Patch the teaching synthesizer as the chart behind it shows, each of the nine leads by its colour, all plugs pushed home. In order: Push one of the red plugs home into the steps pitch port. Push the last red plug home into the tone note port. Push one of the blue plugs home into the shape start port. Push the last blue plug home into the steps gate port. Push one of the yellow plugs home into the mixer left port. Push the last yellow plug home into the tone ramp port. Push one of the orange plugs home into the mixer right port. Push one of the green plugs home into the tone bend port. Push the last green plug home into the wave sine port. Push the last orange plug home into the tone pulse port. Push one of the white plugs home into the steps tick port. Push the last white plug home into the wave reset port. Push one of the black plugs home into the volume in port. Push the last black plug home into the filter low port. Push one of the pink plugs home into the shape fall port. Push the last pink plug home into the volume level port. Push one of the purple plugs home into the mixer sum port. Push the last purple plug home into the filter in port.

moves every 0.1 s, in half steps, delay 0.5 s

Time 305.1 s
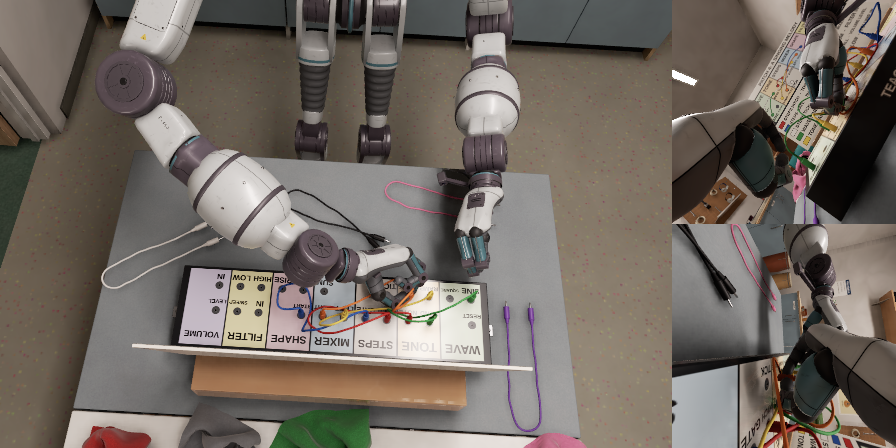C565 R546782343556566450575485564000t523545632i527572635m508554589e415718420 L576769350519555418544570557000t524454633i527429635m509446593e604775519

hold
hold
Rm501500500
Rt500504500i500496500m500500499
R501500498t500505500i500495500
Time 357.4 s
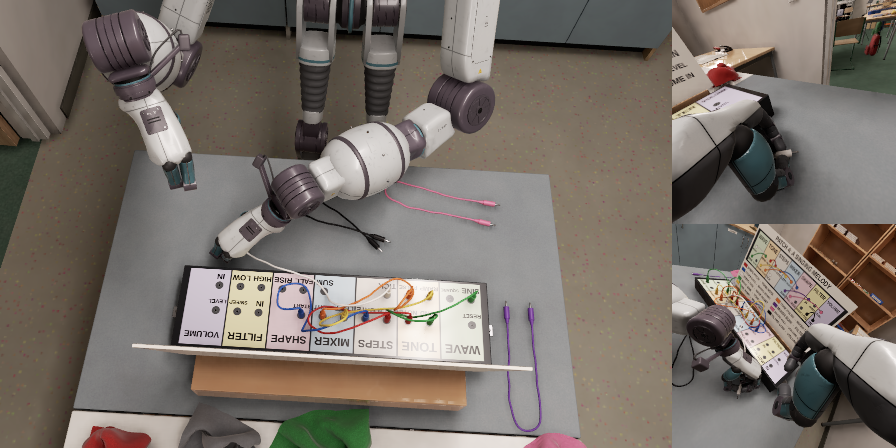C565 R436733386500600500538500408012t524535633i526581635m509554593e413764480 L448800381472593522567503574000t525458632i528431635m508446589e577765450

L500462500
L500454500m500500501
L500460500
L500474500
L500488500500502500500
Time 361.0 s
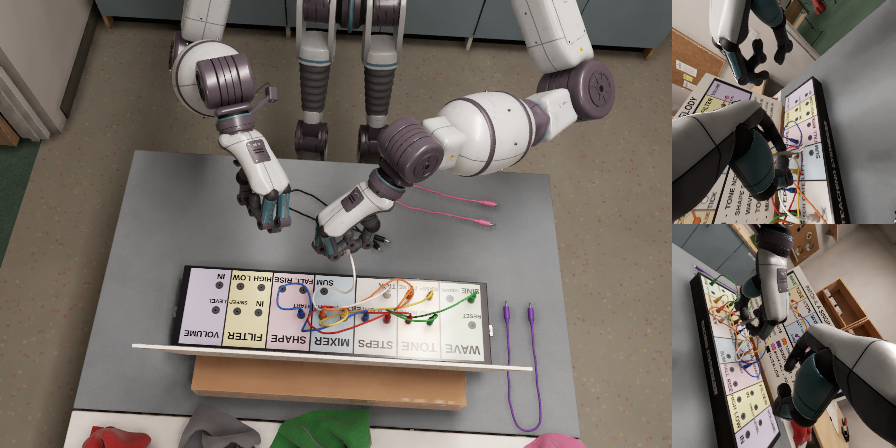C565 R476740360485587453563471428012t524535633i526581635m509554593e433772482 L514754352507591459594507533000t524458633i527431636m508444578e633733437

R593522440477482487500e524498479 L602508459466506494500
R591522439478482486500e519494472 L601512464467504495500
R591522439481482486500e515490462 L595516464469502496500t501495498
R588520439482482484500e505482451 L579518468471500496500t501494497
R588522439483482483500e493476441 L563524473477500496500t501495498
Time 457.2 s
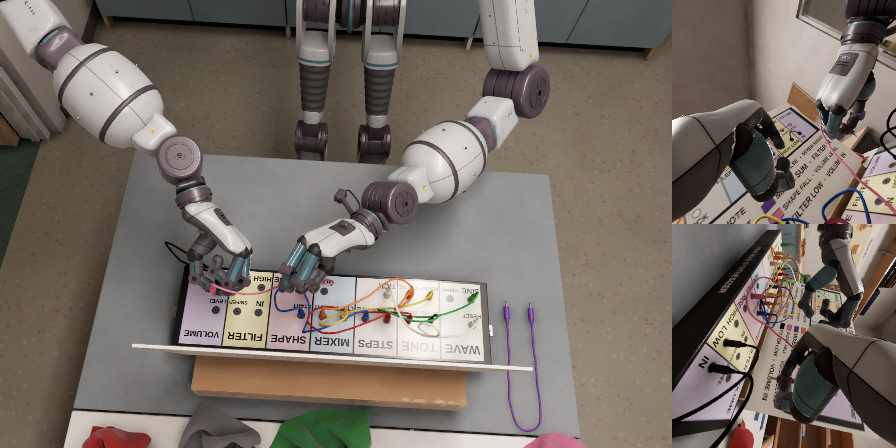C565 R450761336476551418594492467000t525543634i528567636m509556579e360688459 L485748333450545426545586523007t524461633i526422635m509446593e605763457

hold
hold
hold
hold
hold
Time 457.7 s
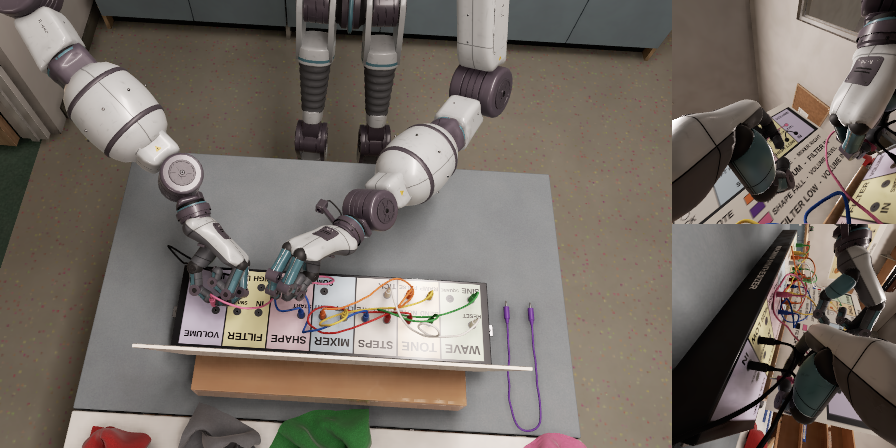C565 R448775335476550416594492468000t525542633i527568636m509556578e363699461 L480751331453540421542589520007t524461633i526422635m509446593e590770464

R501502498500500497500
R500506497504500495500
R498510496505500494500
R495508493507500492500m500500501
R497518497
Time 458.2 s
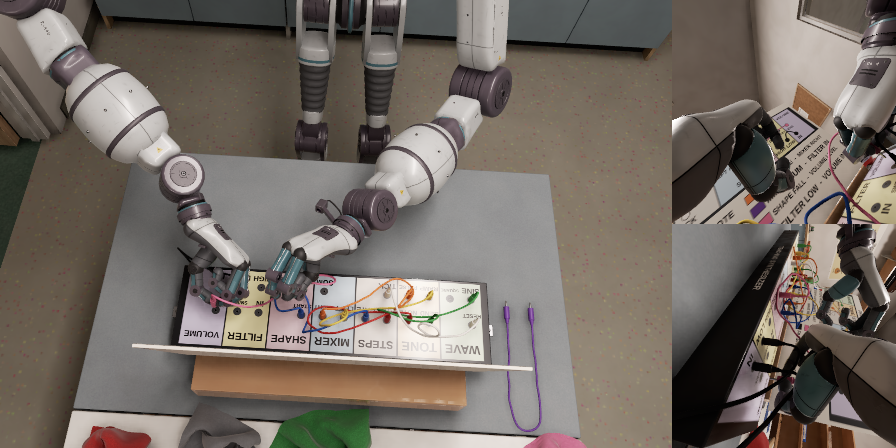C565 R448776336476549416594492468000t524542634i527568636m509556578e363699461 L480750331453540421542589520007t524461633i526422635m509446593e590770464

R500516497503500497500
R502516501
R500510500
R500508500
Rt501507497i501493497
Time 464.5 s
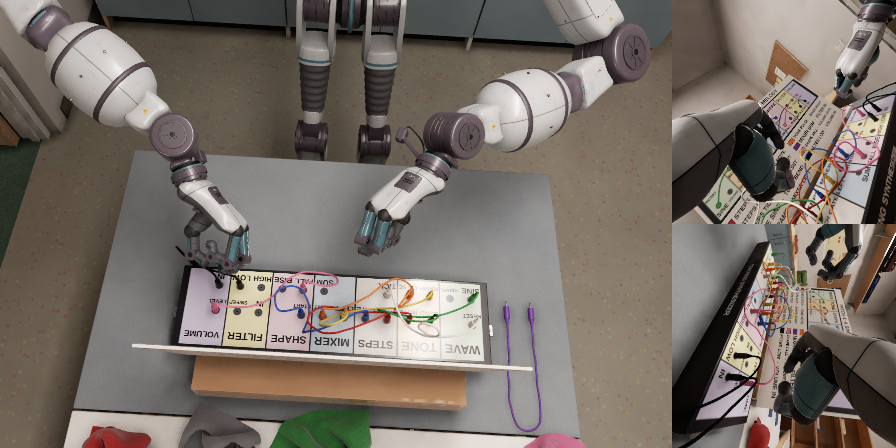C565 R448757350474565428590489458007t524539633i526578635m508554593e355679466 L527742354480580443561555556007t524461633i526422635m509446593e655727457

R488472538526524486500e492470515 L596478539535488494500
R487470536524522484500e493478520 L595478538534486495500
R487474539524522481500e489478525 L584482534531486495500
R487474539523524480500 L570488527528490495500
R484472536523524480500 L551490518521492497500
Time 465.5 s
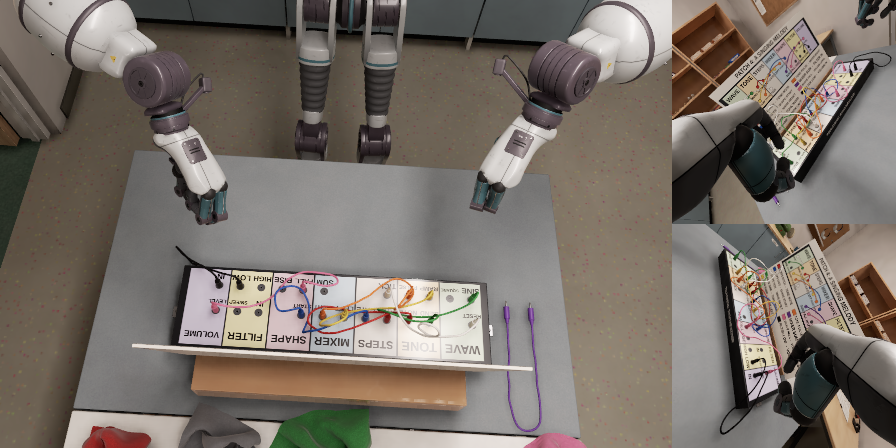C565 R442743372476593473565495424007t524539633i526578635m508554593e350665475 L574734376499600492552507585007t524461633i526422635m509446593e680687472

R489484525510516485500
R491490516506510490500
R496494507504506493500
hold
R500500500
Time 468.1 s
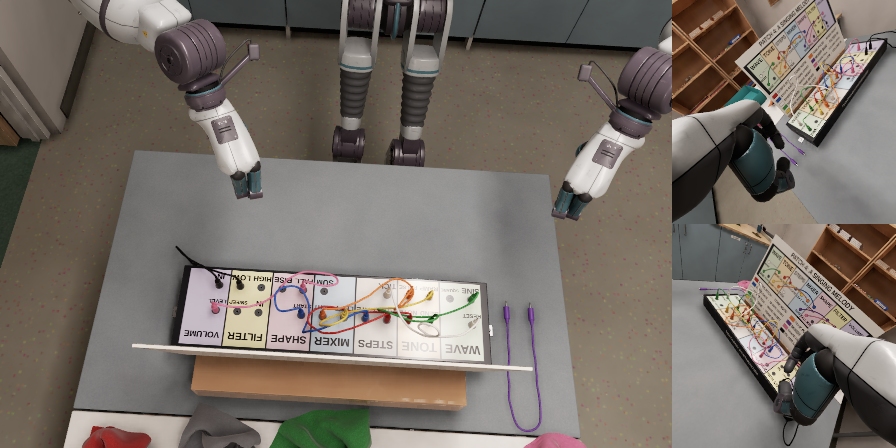C565 R467734382500600500538500408007t524539633i526578635m508554593e375662487 L610733373500600499549501587007t524461633i526422635m509446593e712683469

B504536500
B504535500
B504533500
B503530500
B503527500
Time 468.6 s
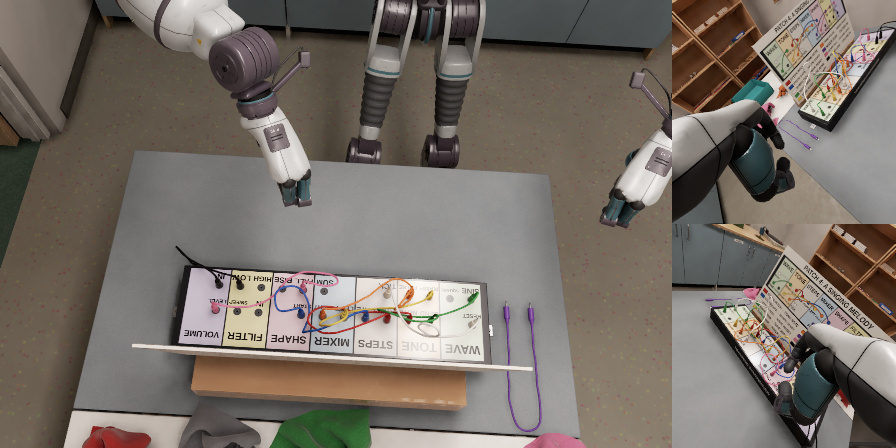C565 R488734378500600500538500408007t524539633i526578635m508554593e396662483 L630733369500600499549501587007t524461633i526422635m509446593e733683465

B503524500
B503521500
B502518500
B501514500
B501510500
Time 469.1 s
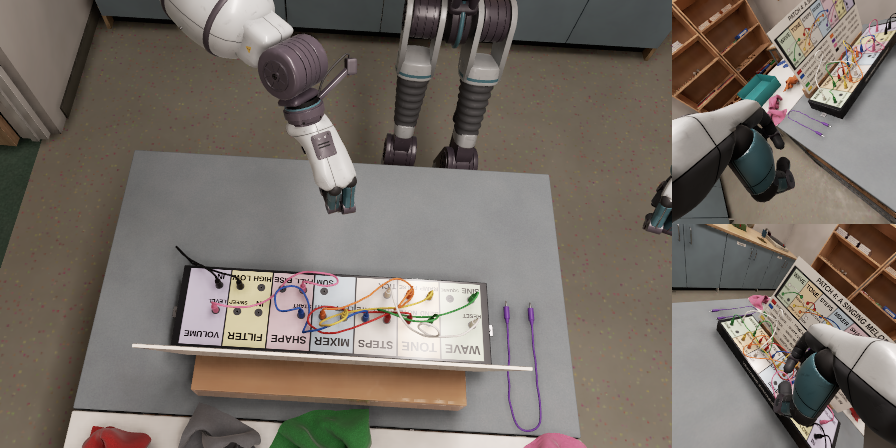C565 R506734375500600500538500408007t524539633i526578635m508554593e414662480 L649733366500600499549501587007t524461633i526422635m509446593e751683462

B501505500
hold
hold
hold
hold
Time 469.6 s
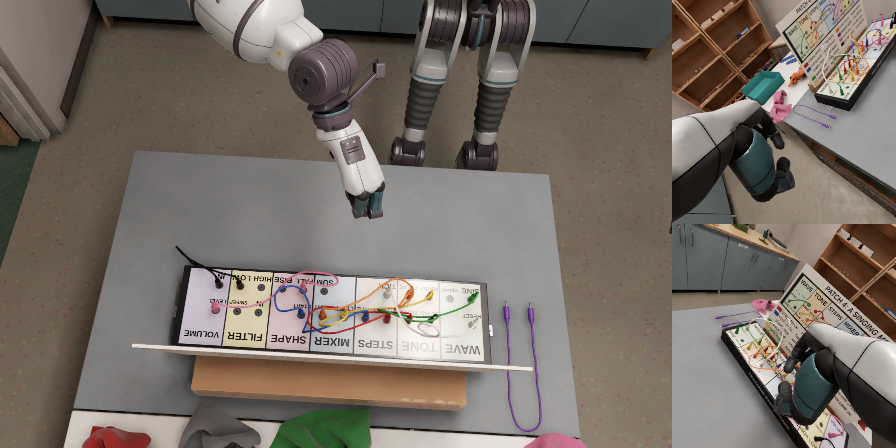C565 R517734373500600500538500408007t524539633i526578635m508554593e426662478 L660733364499600499549501587007t524461633i526422635m509446593e762683460

hold
hold
L500500500
hold
hold
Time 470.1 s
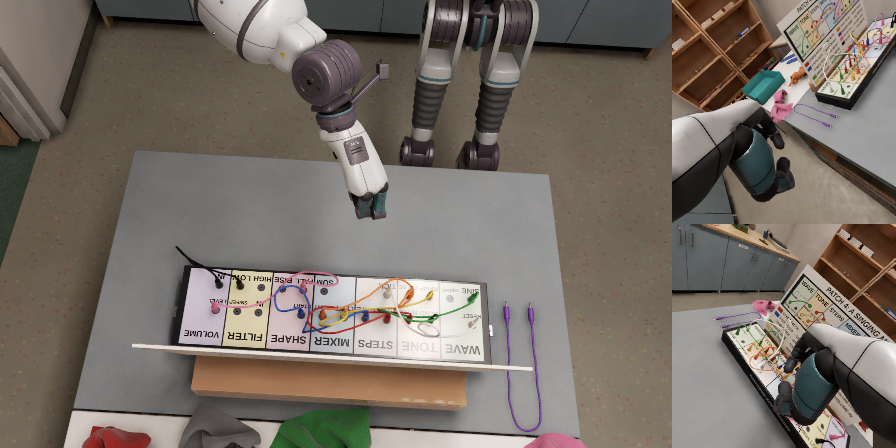C565 R517734373500600500538500408007t524539633i526578635m508554593e426662478 L660733364500600499549501587007t524461633i526422635m509446593e762683460

hold
L494508495502500501500t500501500i500499500
L484516488502500504500t500503500i500496500
L471530482503502508500
L462540480506504511500
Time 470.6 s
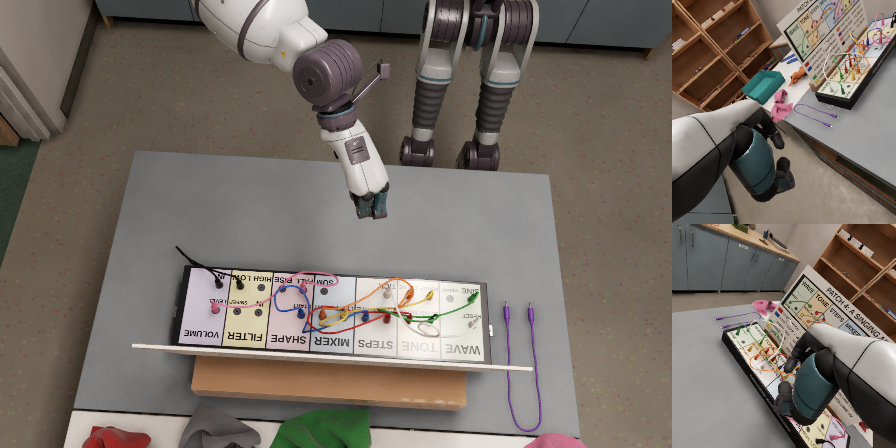C565 R518734373500600500538500408007t524539633i526578635m508554593e426662478 L660733364500600499549501587007t524461633i526422635m509446593e762683460

L454546489508510512500
L452548503508514512500
L447554520508520512500
L443560532509526514500
L439564539512530516500
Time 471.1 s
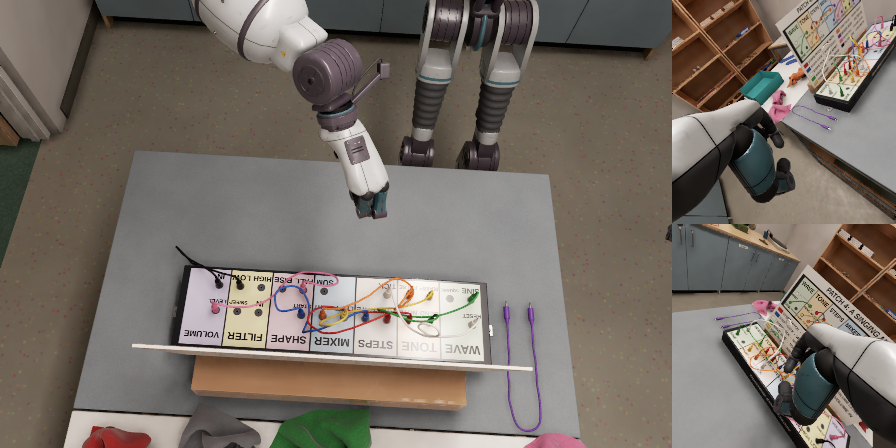C565 R518734373500600500538500408007t524539633i526578635m508554593e426662478 L656737361496600501550501586011t524464633i526419635m509446593e759690456

L439566539512532516500
L441564536514530515500
L449554527512526511500
L454544519511524509500
L461540511509522508500
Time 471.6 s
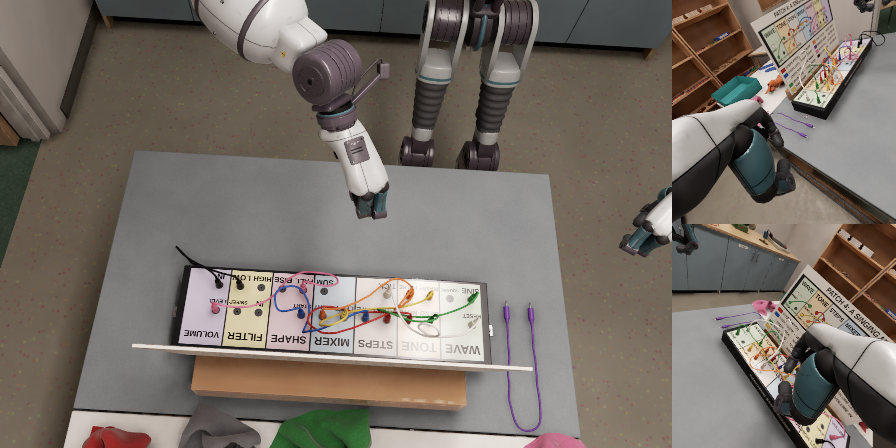C565 R518734373500600500538500408007t524539633i526578635m508554593e426662478 L643750364486599510563501578012t524464633i526419635m509445593e755699452

L465536501510520506500
L467532492509520505500
L469528481507520504500
L473524473507520504500
L475520465506520502500e451522449
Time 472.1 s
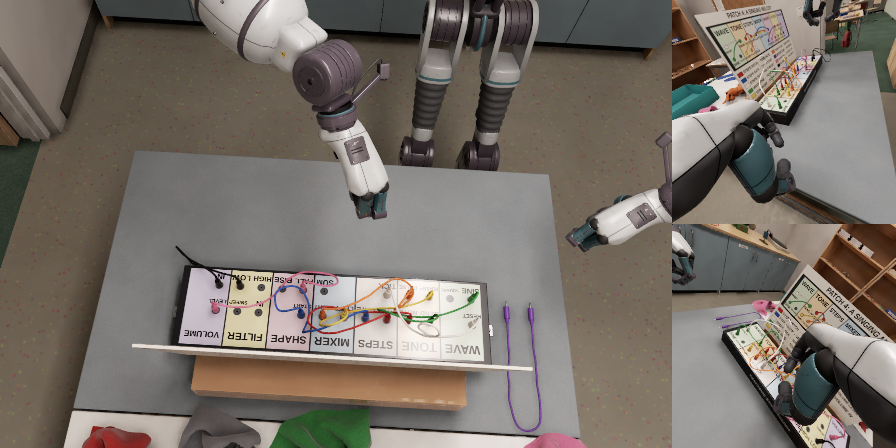C565 R518734373500600500538500408007t524539633i526578635m508554593e426662478 L628764373480595525581501559012t524464633i526419635m509446593e748711447

L478518459504520501500e447518445
L478514446504520501500e440516442
L479514433504522501500e429514432
L479516415503526500500
L477516399504530498500
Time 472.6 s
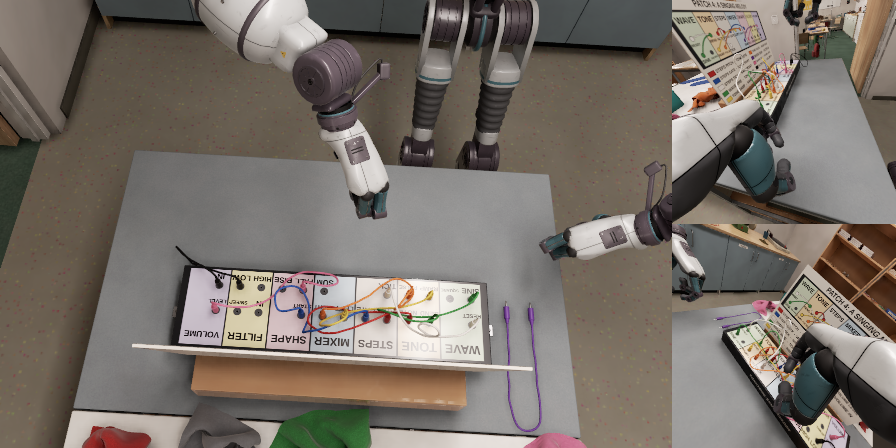C565 R518734373500600500538500408007t524539633i526578635m508554593e426662478 L619773371482592536590502543012t524464633i526419635m509446593e736721437

L475512390504532498500
L475512390503532500500
L477512405501528498500
L482510423500524497500
L488506447500518497500
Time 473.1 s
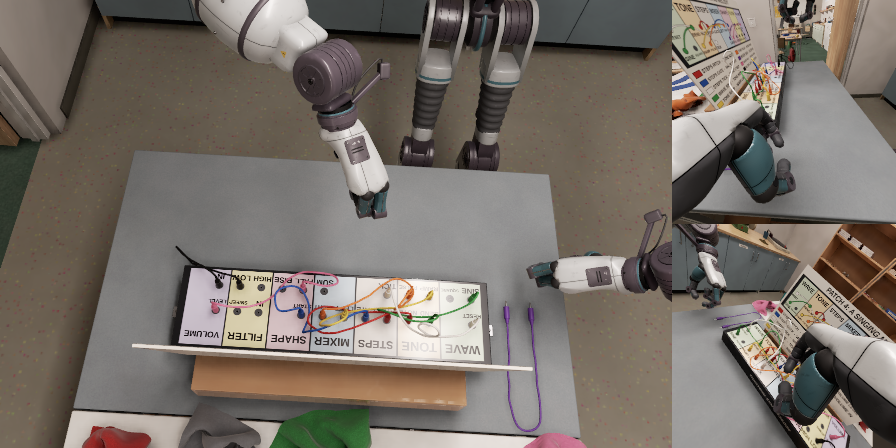C565 R518734373500600500538500408007t524539633i526578635m508554593e426662477 L614777355488590543597502523012t524464633i526419635m509445593e719725420

L494502468500510497500
L498502485
hold
hold
hold
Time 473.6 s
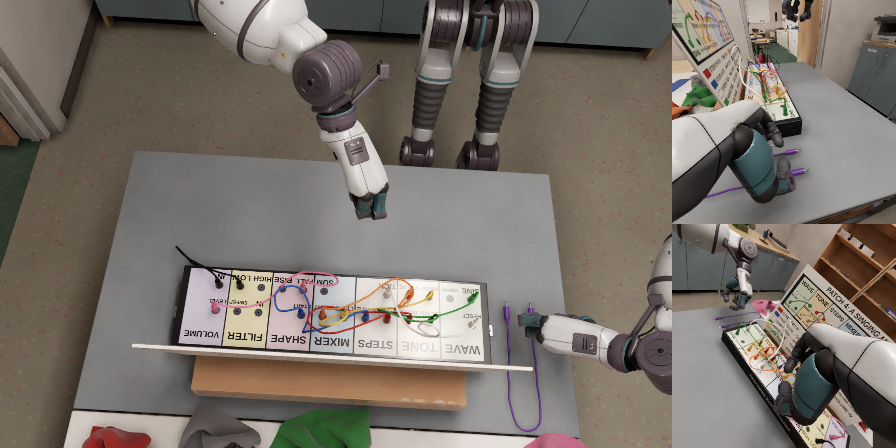C565 R518734373500600500538500408007t524539633i526578635m508554593e426662477 L608780327501588548600502495012t524464633i526419635m509446593e681719394

L502508510
L503518521498502499500e519508512
L504534535e530518521
L504540544
L506550551
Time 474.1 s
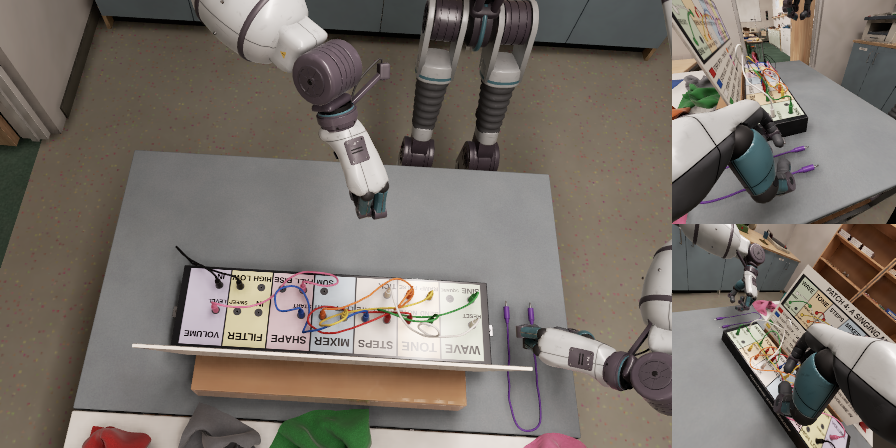C565 R518734373500600500538500408007t524539633i526578635m508554593e426662478 L608781324503588548600501492012t524464633i526419635m509446593e678718392

L506548542
L503544527
L499542513500500500500
L499536504
L500526500
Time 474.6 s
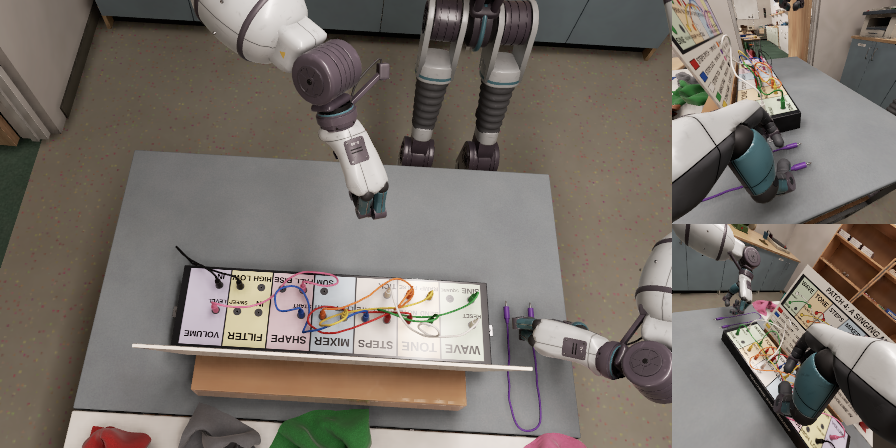C565 R518734373500600500538500408007t524539633i526578635m508554593e426662478 L609788333504588547600500491012t524464633i526419635m509445593e685724398

L500522500
L500518500
L502512501i499500500
Lt499501501
hold
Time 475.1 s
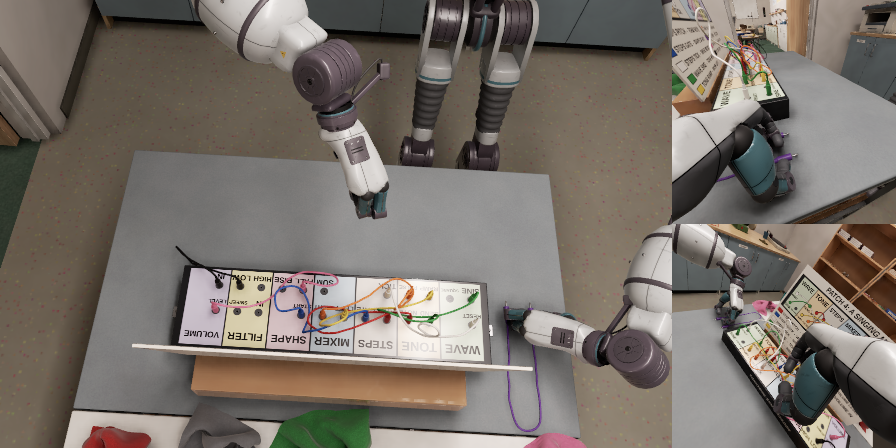C565 R518734373500600500538500408007t524539633i526578635m508554593e426662478 L609799338504588547600500491012t524464633i526419635m509445593e684728401

hold
Lt499499501i500501501
Lt499496501i500504501
hold
Li501504501
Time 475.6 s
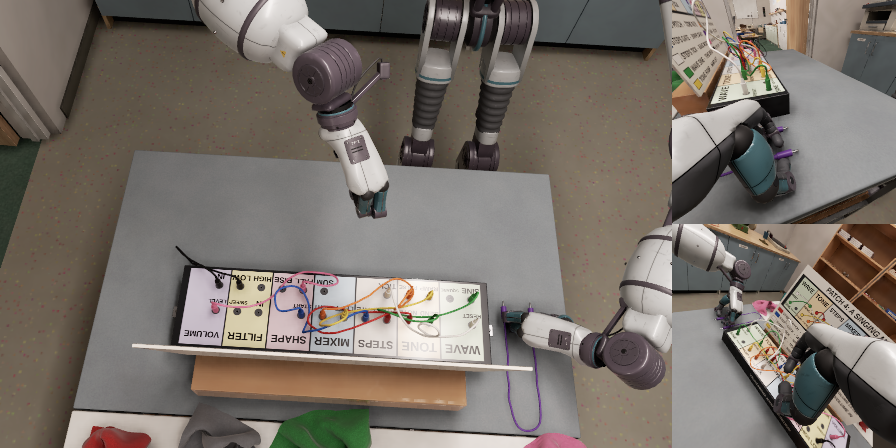C565 R518734373500600500538500408007t524539633i526578635m508554593e426662478 L609801337504588547600500491012t525464632i526419635m509446593e683728401

Li501504501
Li500505500
Lt498498500i500505500
Lt498497500i500505500
Lt498497501i500504501
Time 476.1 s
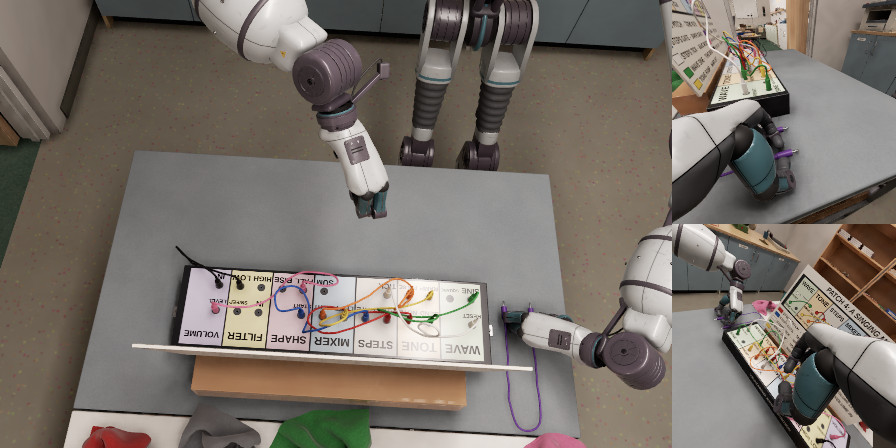C565 R518734373500600500538500408007t524539633i526578635m508554593e426662478 L609801337504588546600500491007t526461633i526423635m509446593e683728401

Lt499497501i501504501
Lt499500501i500500499
Lt499498499i500502498m500500498
Lt499496498i500504497m500501496
Li501505498
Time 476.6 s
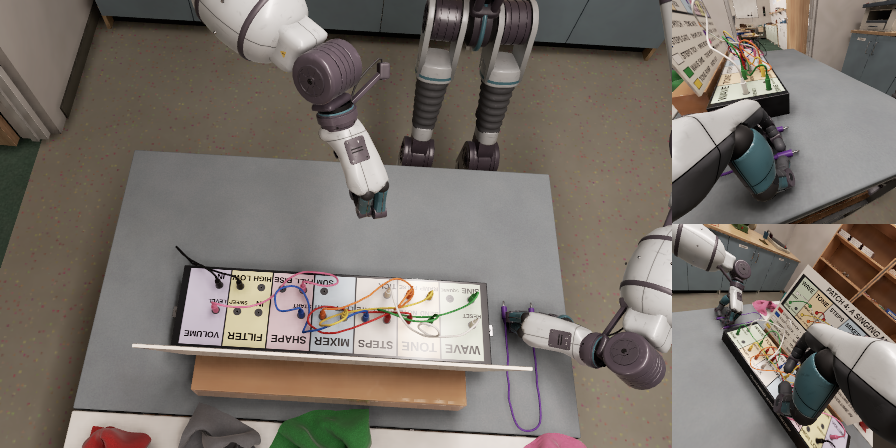C565 R518734373500600500538500408007t524539633i526578635m508554593e426662478 L609801337504588546600500491001t525459632i527430635m509446593e683728401

Lt499495499i501505498m500500496
Lm500500496
Lm500500496
Lt499495499m500500496
hold
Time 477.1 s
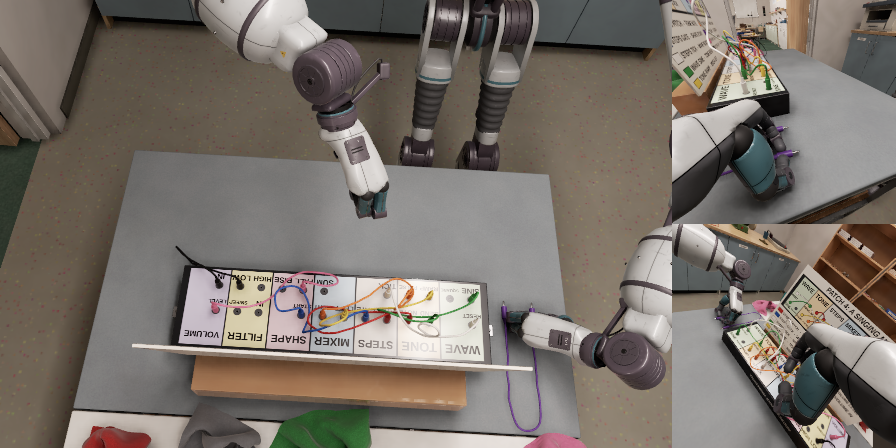C565 R518734373500600500538500408007t524539633i526578635m508554593e426662478 L609801337504588546600500491000t526458632i528432634m509446590e683728401

Lm500500496
hold
Lm500499497
hold
hold
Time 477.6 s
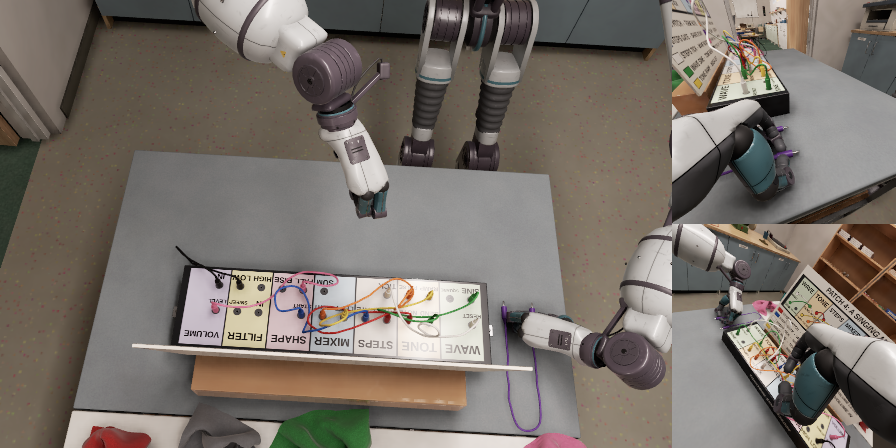C565 R518734373500600500538500408007t524539633i526578635m508554593e426662478 L609801337504588546600500491000t526458632i528432634m509446584e683728401

Lm500499499
L499504502
L499500502
L499494502
L500488500
L500484500t501496499i501504499
L502482501t501498500i500502500
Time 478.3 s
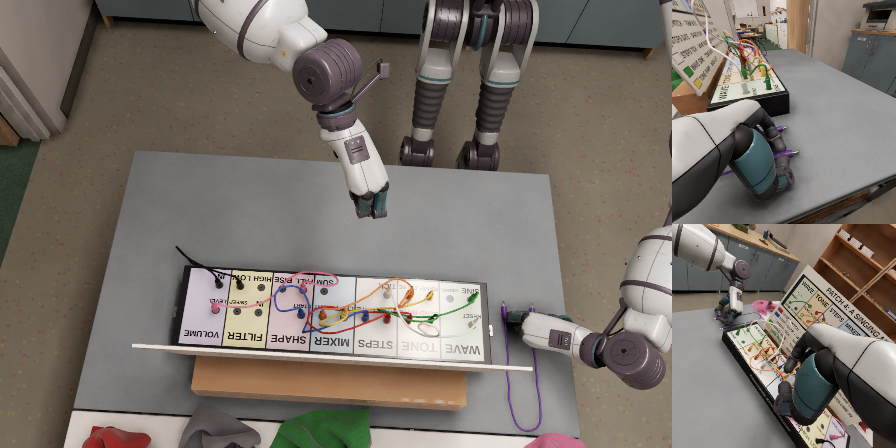C565 R518734373500600500538500408007t524539633i526578635m508554593e426662478 L609801337504588546600500491000t526458632i528432634m509444579e683728401

L502470501m500501502e514486496
L500460500m500501503e518482495
L498460499
L500474503t500496499i500503499
L500486500
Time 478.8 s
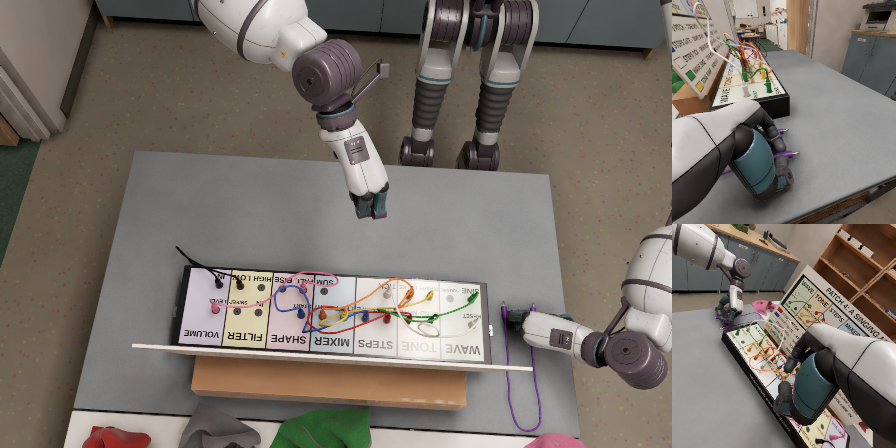C565 R518733373500600500538500408007t524539633i526578635m508554593e426662478 L609799337504588547600500491000t524458632i528432635m509444579e684728401

hold
hold
hold
hold
hold
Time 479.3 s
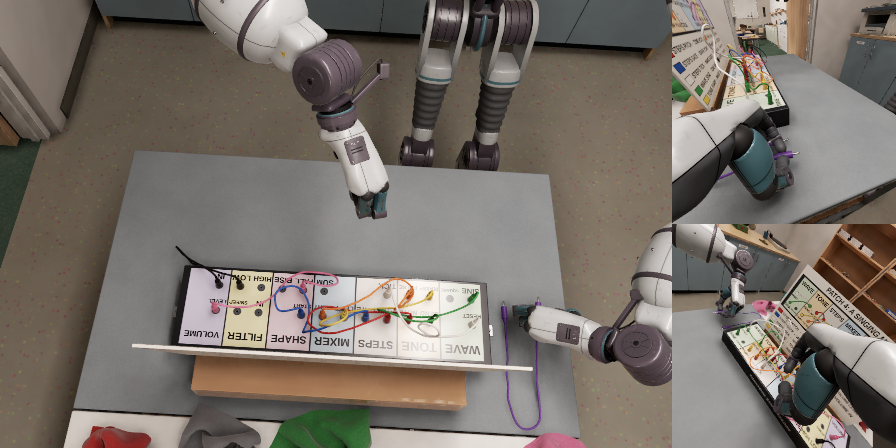C565 R518734373500600500538500408007t524539633i526578635m508554593e426662478 L609790338504588546600500491000t524458633i527432636m509445582e689725400

R494506500497500500500 L502488504499502502500t501496498i501505498
R487514499493500499500 L502472510496502502500t501495498m500500499
R474526499486502498500 L502448515492502501500m500499498
R463534500481504497500 L504426522489504501500
R451538502476508497500 L504404525486506501500t502494497i501505497m500500498e560470510
R445538502470512498500 L506394529485506502500t502493497i501506497m500500499e562464509
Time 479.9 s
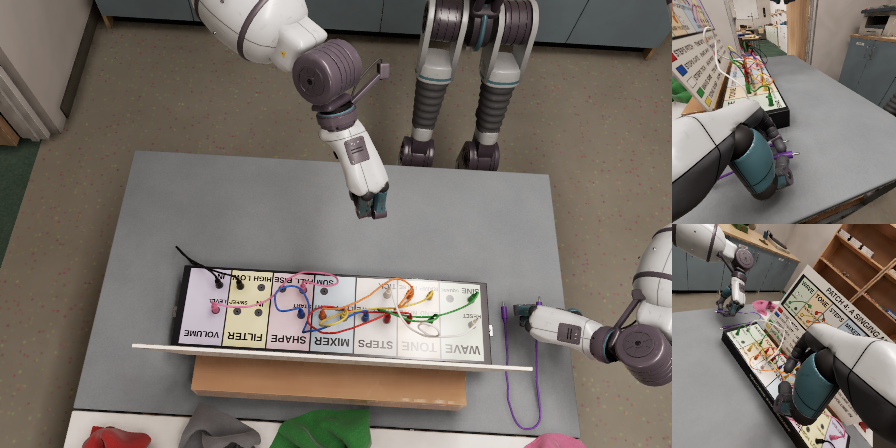C565 R518734373500600500538500408007t524539633i526578635m508554593e426662478 L609790337504588547600500491000t524457633i527432636m509445582e688725400

R446536501470516498500 L506394529486506504500t501492496i501507496m500500499
R448532499472516499500 L506400527486506504500t501491496i501508496
R450530499470518500500 L506406527487506502500t502490495i502509495
R452528497470518500500 L506408527489506504500t502489495i502510495
R452528497472518502500 L503404527488506505500e533464502
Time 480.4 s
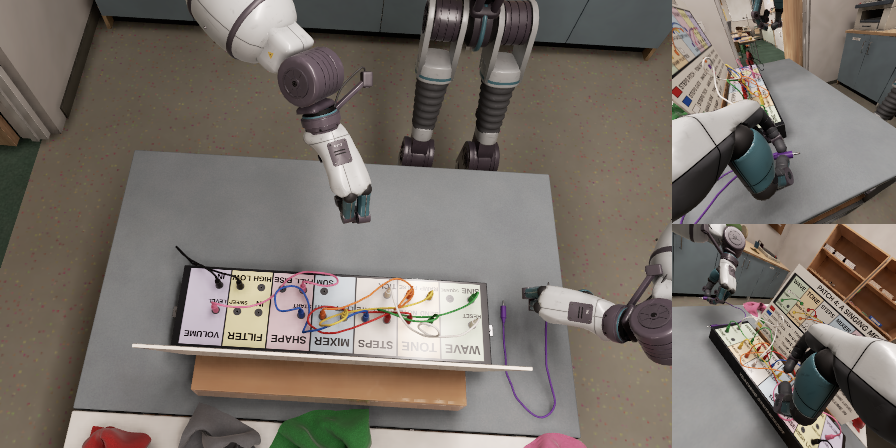C565 R510740371502599486535487407007t524539633i526578635m508554593e425664487 L610774342505592538599500488000t525457633i527432636m509444580e699721403

R452532497472520502500 L502396528486506504500
R453534496472522502500 L499392534486506504500
R457538497476522503500 L495392539485508505500
R463538497478522504500 L491392540485508505500
R469540496480524504500 L487392542485506505500
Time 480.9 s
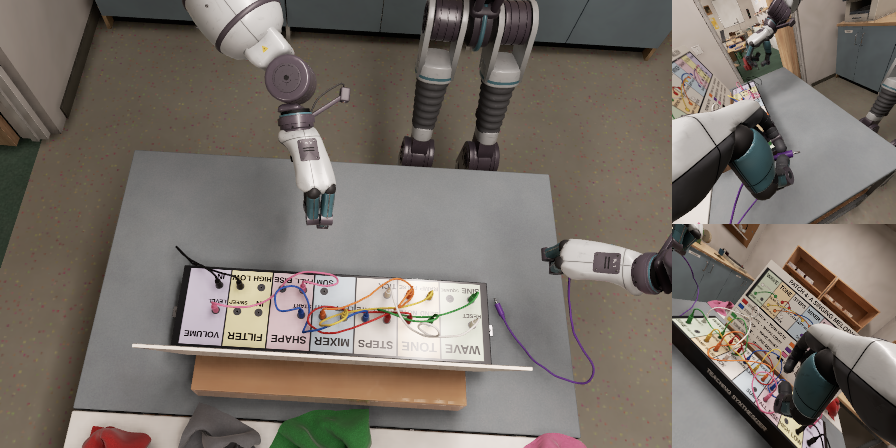C565 R495749370498591458519459411007t524539633i526578635m508554593e424665499 L612745350504597523598500482000t525457633i528432636m509444579e714710406

R473546495482524505500 L484396545485506505500e512458489
R476550494485524505500 L482396545485508505500e506456487
R479554497488526505500 L480398547488508505500e499458483
R481554497488526505500 L477396547486506507500
R486560498490526505500e518546425 L477404547486506507500
